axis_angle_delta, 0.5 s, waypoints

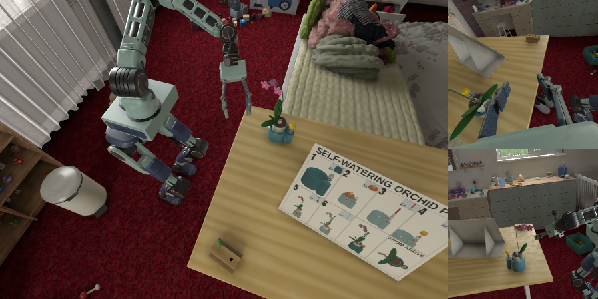R 431 65 168, 37 -73 -57, -88 -47 3, 72. Base. Camera 606 -459 852, -21 45 -87, 94 35 -5

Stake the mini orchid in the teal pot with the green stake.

position: 4.5 -18.0 4.9; rotation: 0.75 0.52 0.41 15.5
base: 0.0 0.0 0.0
